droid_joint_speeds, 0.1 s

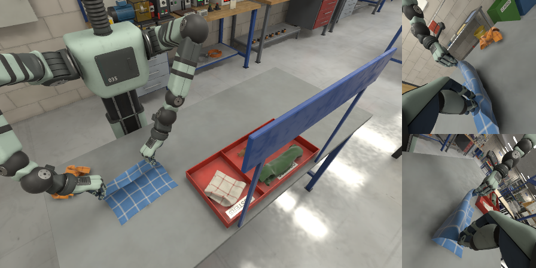R joints 129 33 -6 105 -23 -31 -104, 430 -256 121, 1 0 -100, 9 100 0, 0, tips 13 30 106, 18 42 105, 4 41 107, -11 38 102. L joints 118 4 32 112 -5 5 -69, 402 -44 115, 1 -1 -100, -19 98 -1, 0, tips 12 -38 104, 20 -46 107, 4 -33 103, -10 -38 102. Torso joints 835. Base. Camera 922 -155 770, -58 39 -72, 57 82 -1

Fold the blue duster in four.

[-0.16, -0.03, 0.12, -0.15, -0.01, 0.01, 0.06, 1.00, 0.000, 0.000, 0.000, 0.000, 0.000, 0.000, 0.000, 0.000, 0.000, 0.000, 0.000, 0.000, -0.06, 0.04, -0.04, -0.01, -0.02, 0.08, -0.01, 1.00, 0.000, 0.000, 0.000, 0.000, 0.000, 0.000, 0.000, 0.000, 0.000, 0.000, 0.000, 0.000, 0.000, 0.000, 0.000, 0.00]
